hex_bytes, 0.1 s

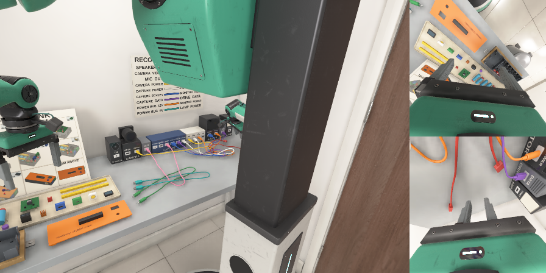R 219 470 1178, 28 84 46, -59 -23 78, 30. L -423 336 508, 0 100 0, -36 0 -93, 110. Base. Camera 548, 2 39 92, 100 -5 0

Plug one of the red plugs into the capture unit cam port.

83F89B81175583E7A6B9B800800800800800800000800800800
